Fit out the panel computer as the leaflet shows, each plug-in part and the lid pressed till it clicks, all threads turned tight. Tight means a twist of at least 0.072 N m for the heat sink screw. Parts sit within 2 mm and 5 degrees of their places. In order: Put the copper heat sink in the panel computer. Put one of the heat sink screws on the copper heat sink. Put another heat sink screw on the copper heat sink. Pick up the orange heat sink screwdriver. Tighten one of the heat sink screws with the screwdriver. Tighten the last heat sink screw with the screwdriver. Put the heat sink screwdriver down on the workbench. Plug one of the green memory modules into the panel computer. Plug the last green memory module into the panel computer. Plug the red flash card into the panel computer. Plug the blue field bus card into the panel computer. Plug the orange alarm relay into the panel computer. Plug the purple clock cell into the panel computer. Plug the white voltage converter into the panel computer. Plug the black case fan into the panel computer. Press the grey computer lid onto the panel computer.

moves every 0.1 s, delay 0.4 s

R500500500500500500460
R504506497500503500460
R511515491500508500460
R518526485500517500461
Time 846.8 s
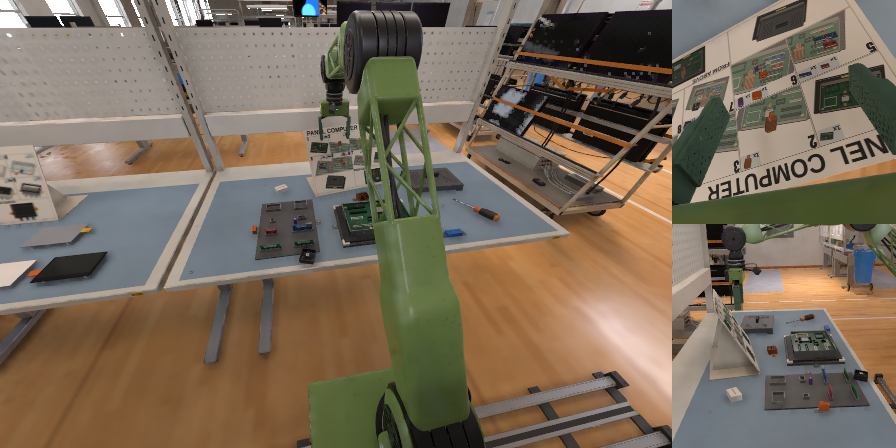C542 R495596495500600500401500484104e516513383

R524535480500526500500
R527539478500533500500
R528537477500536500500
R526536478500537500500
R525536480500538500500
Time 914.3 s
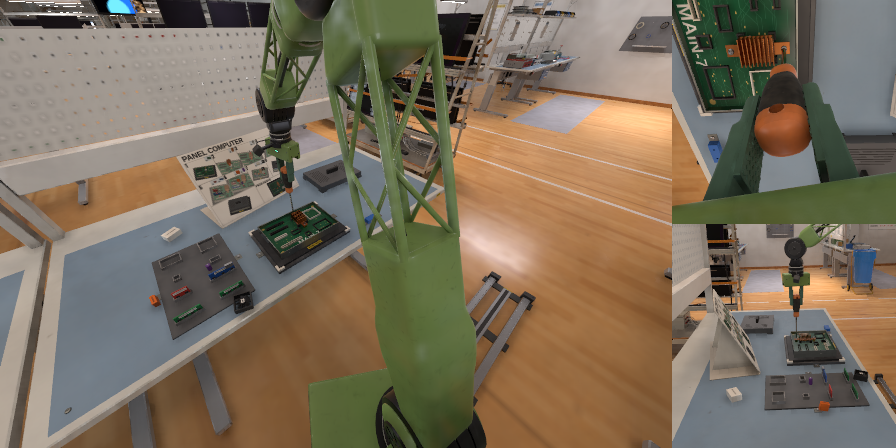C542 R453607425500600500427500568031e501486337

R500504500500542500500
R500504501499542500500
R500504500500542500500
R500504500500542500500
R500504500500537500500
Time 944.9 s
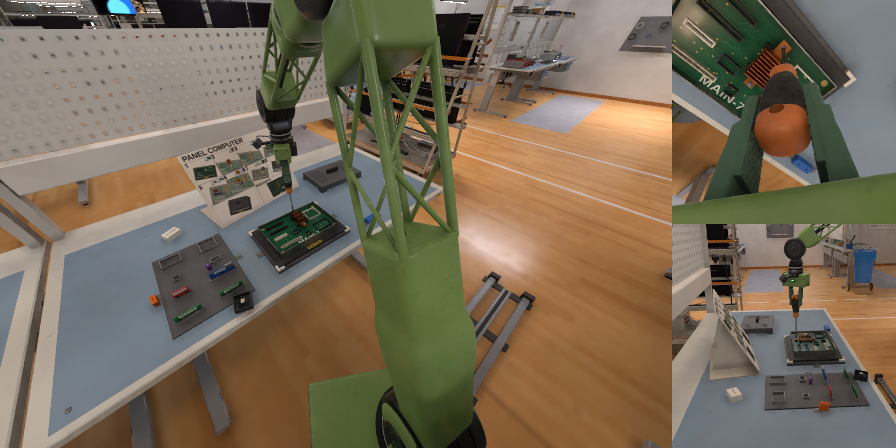C542 R453608425500600500490500599031e500486338

R499509500499535501500
R499509500499522501500
R499509500499509501500
hold
hold
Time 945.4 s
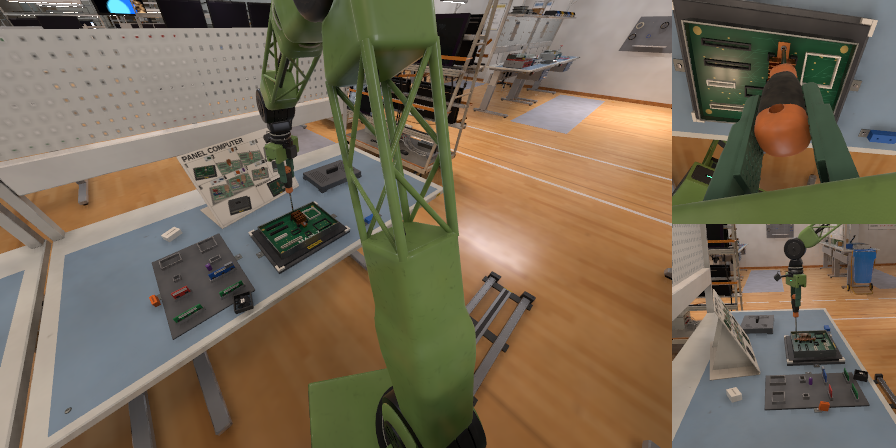C542 R453608425500600500554500584031e501486338

R498505501
R498503500499498500500
R499502500499483501500
R499502499499468501500
R499502499499461501500
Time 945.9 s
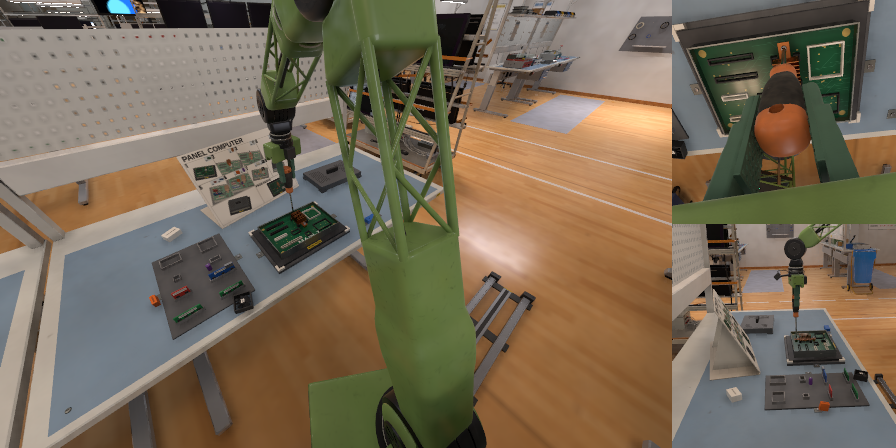C542 R454608425500600500569500572031e501486338

R499502499499459501500
R500502499499459501500
R499502499499459501500
R499502499499459501500
R500502499499459501500
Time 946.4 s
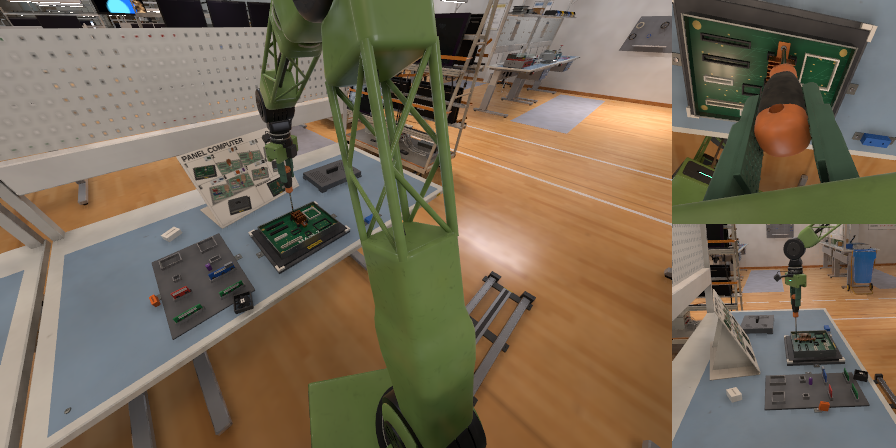C542 R453608425500600500536500593031e500486337

R500502499499459501500
R500502499499459501500
R499502500499469500500
hold
R500502499499497501500
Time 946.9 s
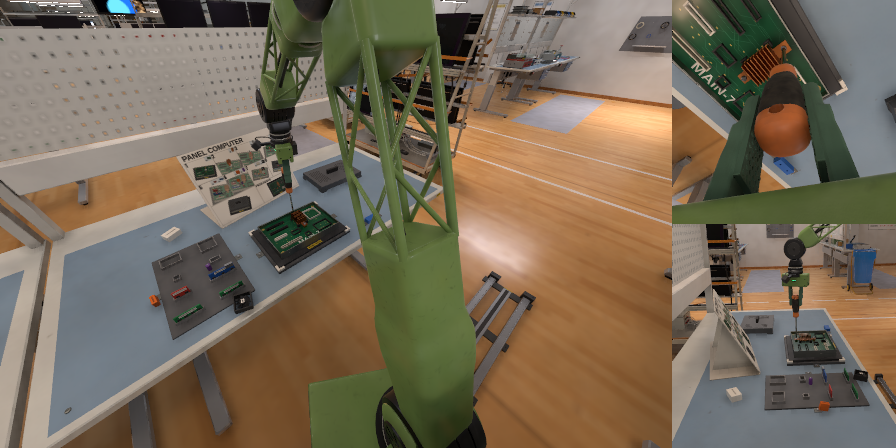C542 R453608425500600500461500592031e501486337

R500502499
hold
hold
R499501500
R499499499499500500500
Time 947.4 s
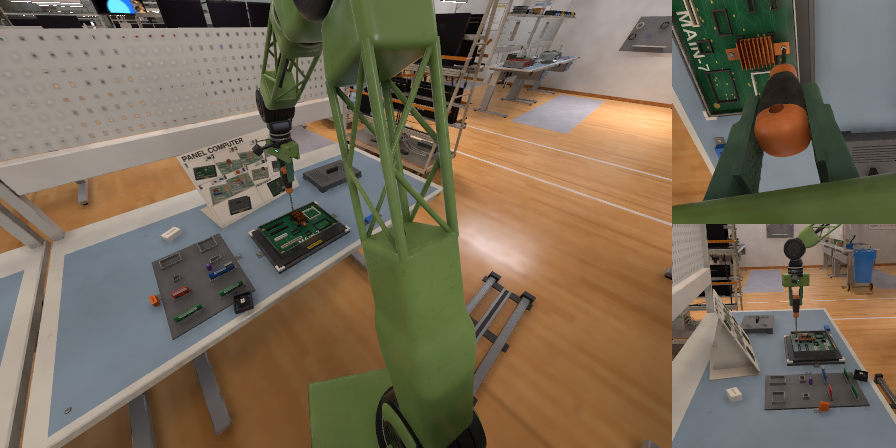C542 R454608425500600500426500567031e501486337

R499498499500490500500
R500498499500473500500
R500499500499463500500
R500500500499460500500
R500499499499459501500
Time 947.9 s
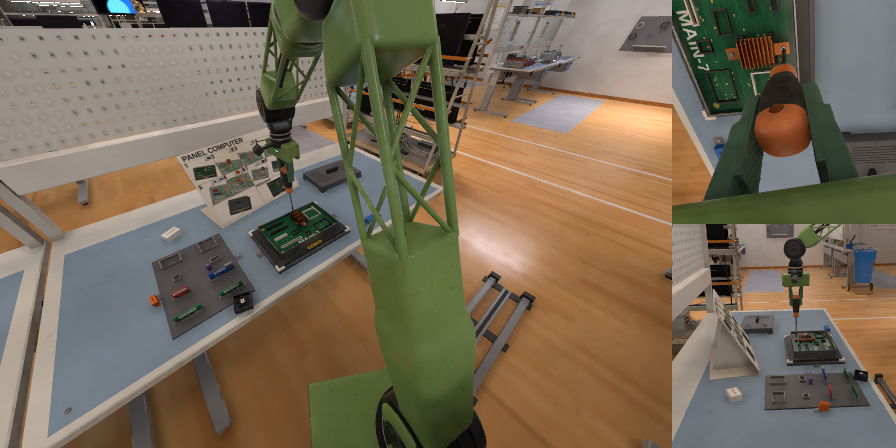C542 R453608425500600500425500567031e501486337

R501500500499459500500
R501500500500460500500
R500500500500460500500
R500499499500459501500
R500501501500459500500
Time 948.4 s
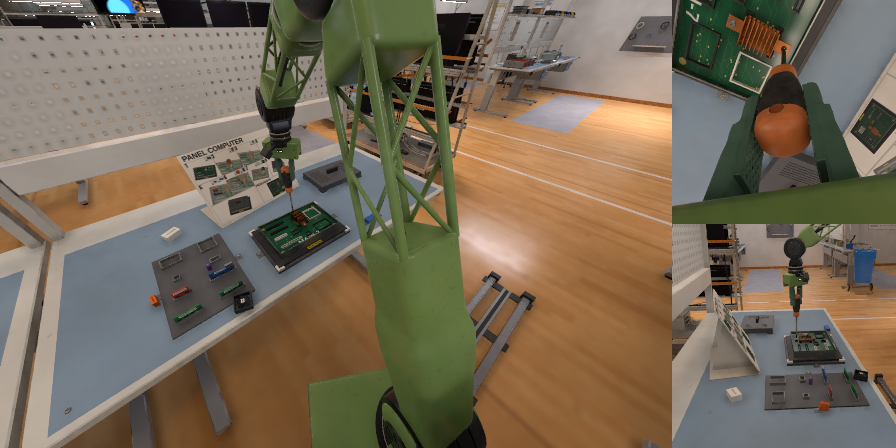C542 R453607425500600499400500509031e501486337

R501500500500459500500
R500500500499459500500
R500500500500460500500
R500500500500460501500
R500500500500459501500
